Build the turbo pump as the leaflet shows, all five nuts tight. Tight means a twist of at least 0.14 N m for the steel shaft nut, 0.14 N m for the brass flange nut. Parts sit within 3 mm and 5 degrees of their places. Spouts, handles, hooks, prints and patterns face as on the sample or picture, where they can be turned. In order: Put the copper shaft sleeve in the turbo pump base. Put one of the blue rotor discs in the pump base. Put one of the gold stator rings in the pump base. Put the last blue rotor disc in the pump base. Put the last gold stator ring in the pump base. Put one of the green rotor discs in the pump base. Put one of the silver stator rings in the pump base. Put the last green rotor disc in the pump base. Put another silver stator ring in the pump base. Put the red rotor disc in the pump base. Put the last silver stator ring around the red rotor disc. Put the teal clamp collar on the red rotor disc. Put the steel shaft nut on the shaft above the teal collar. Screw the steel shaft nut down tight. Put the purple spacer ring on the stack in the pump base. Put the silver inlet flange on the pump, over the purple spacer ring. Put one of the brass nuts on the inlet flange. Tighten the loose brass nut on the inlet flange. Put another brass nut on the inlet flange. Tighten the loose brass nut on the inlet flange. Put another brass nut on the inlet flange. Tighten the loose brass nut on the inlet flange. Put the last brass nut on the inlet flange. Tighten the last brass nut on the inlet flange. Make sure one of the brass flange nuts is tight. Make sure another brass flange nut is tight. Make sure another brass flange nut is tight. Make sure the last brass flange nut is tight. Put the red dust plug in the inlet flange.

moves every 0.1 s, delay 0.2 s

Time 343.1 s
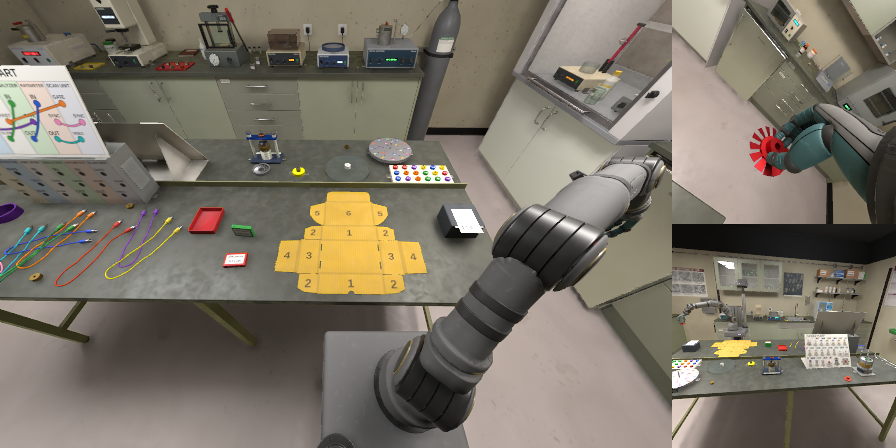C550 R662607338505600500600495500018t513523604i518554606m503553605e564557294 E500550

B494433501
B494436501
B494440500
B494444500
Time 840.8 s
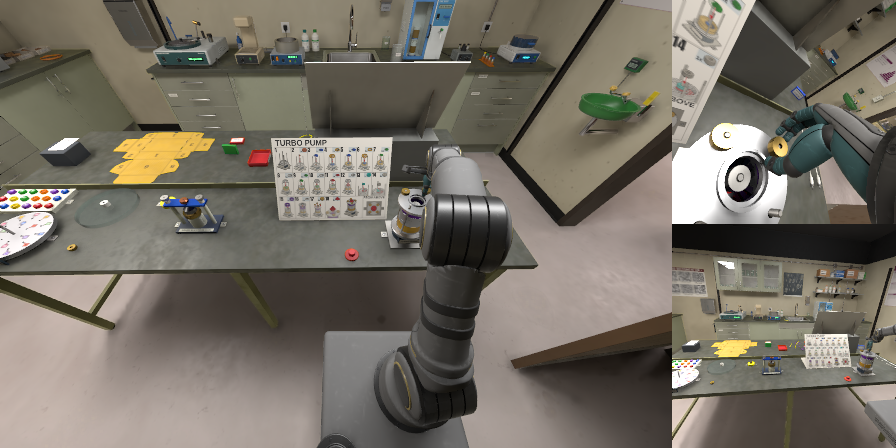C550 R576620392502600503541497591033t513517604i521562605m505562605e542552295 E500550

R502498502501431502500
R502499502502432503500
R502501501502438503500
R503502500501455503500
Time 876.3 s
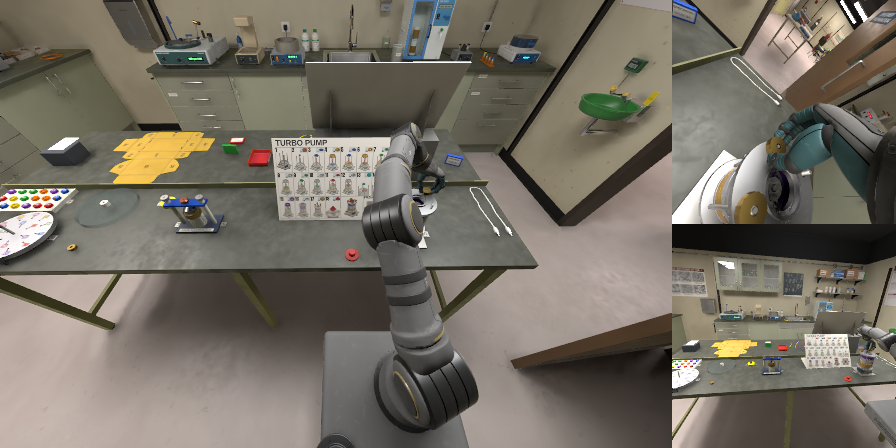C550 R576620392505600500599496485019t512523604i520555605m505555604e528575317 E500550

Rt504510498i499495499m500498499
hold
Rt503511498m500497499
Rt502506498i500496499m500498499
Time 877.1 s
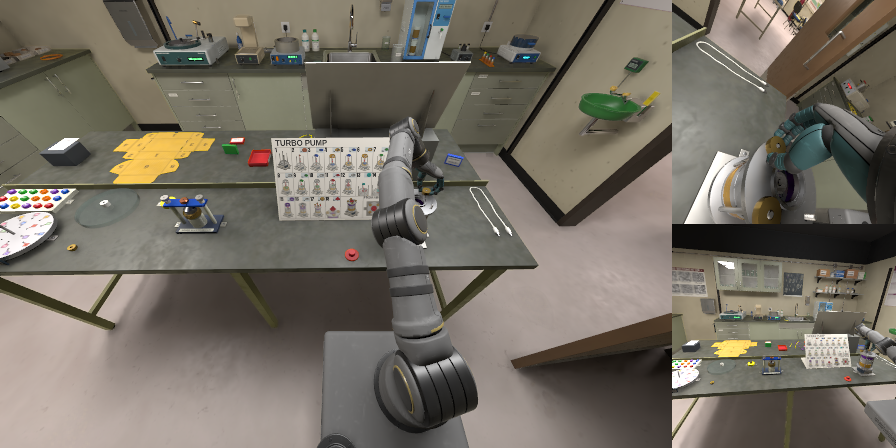C550 R576620392505600499594495467022t512522604i520556606m505556605e533582322 E500550

R500496500500475500500t500498500i500503500m500503500
R501497499500460500500t500496500i500504500m500504500
R500498499500444500500i500504500m500504500
R500499498500434500500
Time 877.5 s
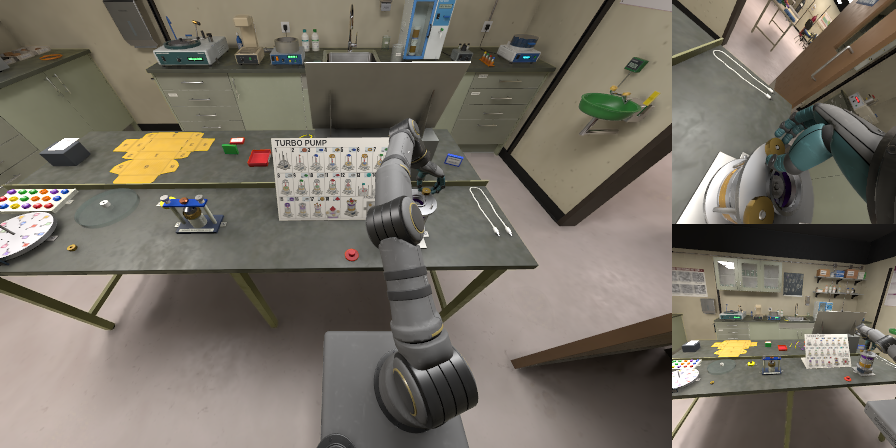C550 R576620392505600499598495483027t512519605i520559606m505559605e529577319 E500550

R500501498500428500500t501499500
R500502499500428501500
R500501499500432500500
R501499500501436500500
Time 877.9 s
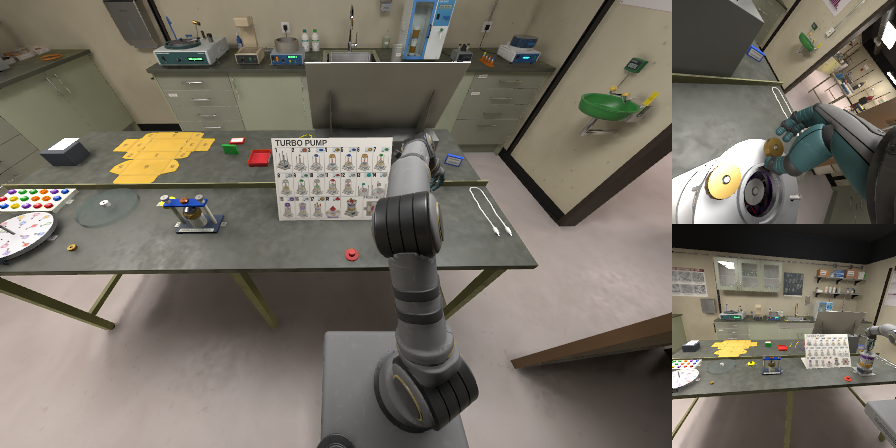C550 R576620392504600502584496554033t512517605i520562606m505562605e528560304 E500550

R502498500501440500500
R502497501501441500500
R503497501501439501500t498500500
R504497501501434501500t495501500
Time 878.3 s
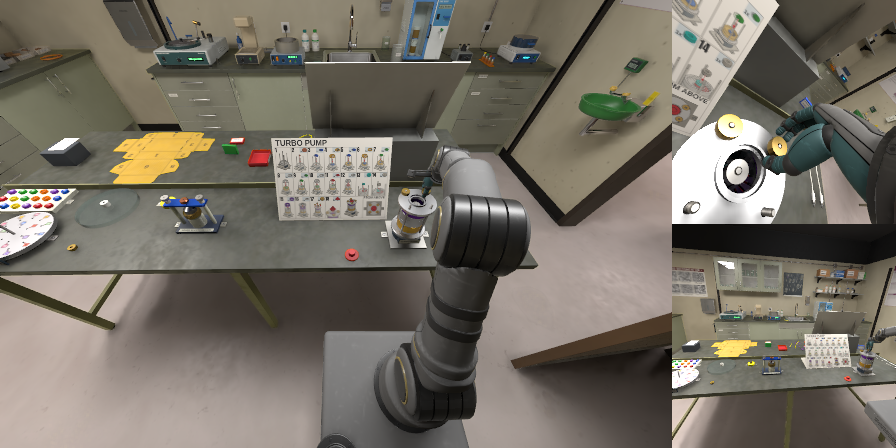C550 R575620392502600503526497596034t516516605i520562606m505562605e544551294 E500550

R504498502501429502500
R502498502501426503500
R502499502501429503500
R502501500500438503500
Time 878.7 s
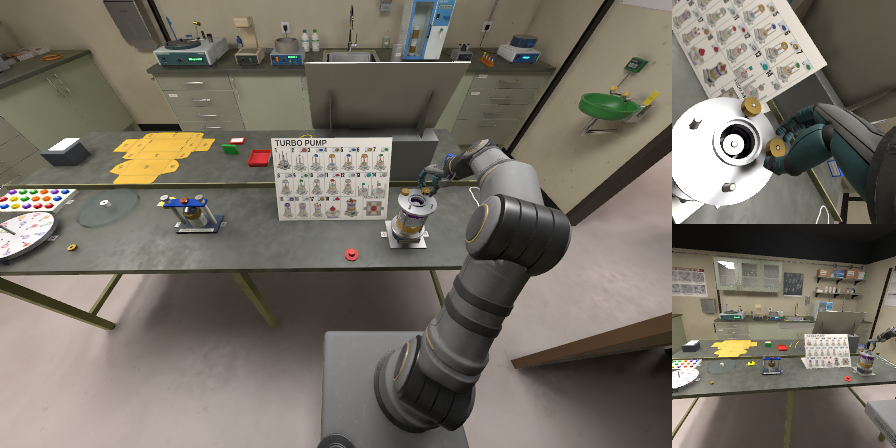C550 R576619392500600503454497589033t513516605i520562606m505562605e559556297 E500550

R503504499500451502500
R502504498500469501500
R501503498500484501500
hold
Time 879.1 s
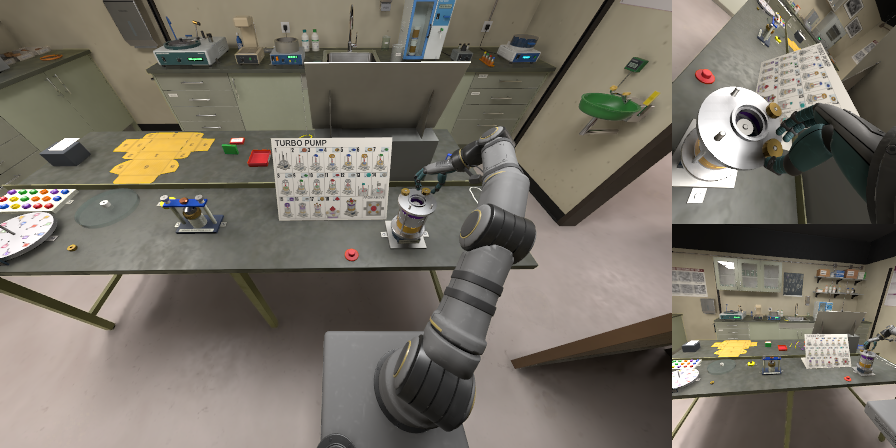C550 R576619392496600502408495539033t512517605i520562606m505562605e570575311 E500550

hold
hold
hold
Rt500506500i500494500m500496501
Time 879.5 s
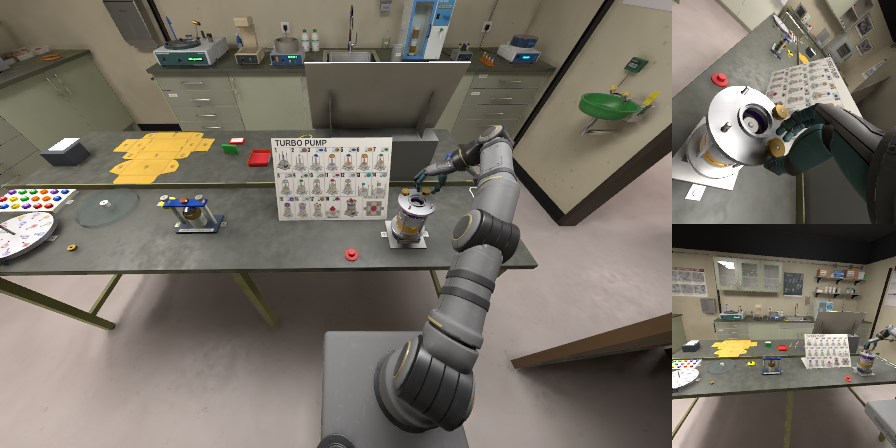C550 R576620392495600502405495531033t512517605i520562606m505562605e571583316 E500550

hold
Ri500494500m500495500
Ri500499499m500499499
R500500500t501507498i499497499m500498499
Rt501512496i499495498m500496498
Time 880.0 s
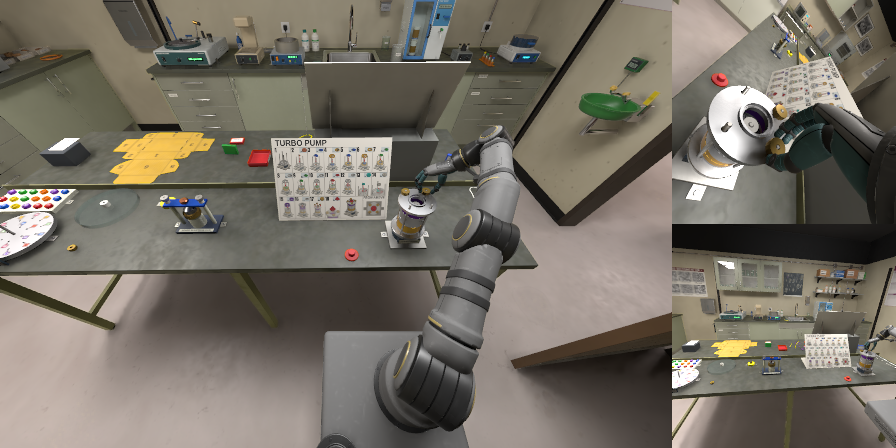C550 R576620392495600502405495531024t512521605i520556606m505558605e571583316 E500550

Rt501509497i499497499m500497499
R499500500500501500500t501510497i499496499
R499500500500504500500i499495499m500497499
R499499500500506500500t502512497
R499499501500515500500t502513497i500494499m500496499
R499499501500527500500t502515496
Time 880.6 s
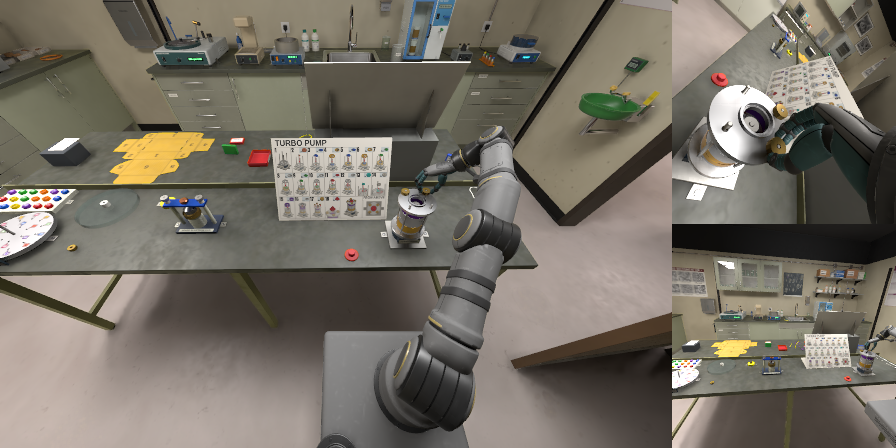C550 R576620392495600502405495532021t512522604i519556605m505556604e571582315 E500550

R499500500500543500500i499493498
R499500500500558500500t502518495i499492498m500495498e470439457
R499500500500568499500
R499500499499574499500
